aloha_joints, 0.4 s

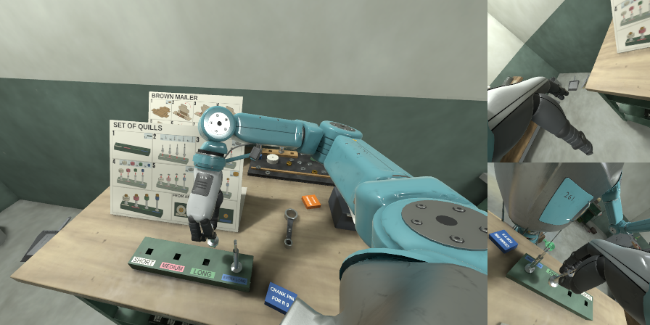R joints 81 57 -63 119 117 -84 -57, 370 -179 958, 0 0 -100, -46 89 0, 5, tips 15 36 124, 24 55 125, 7 56 125. L joints 64 41 -30 122 46 -109 45, 516 235 1001, 0 0 -100, -100 0 0, 96, tips 15 12 123, 21 -106 124, 4 -106 125. Torso joints 241. Base. Head -46 36. Camera 157 -62 1310, 56 -58 -59, -72 -70 0
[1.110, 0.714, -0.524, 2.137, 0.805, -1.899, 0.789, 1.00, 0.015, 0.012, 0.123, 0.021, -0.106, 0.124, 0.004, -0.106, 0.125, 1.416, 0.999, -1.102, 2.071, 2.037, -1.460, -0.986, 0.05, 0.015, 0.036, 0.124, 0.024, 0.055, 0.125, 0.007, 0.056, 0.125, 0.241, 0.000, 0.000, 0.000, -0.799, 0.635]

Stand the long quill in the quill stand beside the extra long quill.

[1.108, 0.715, -0.523, 2.138, 0.806, -1.898, 0.789, 1.00, 0.015, 0.012, 0.123, 0.021, -0.106, 0.124, 0.004, -0.106, 0.125, 1.383, 0.837, -1.154, 1.983, 1.996, -1.540, -1.161, 0.00, 0.017, 0.049, 0.119, 0.023, 0.048, 0.122, 0.006, 0.050, 0.122, 0.241, 0.000, 0.000, 0.000, -0.796, 0.635]
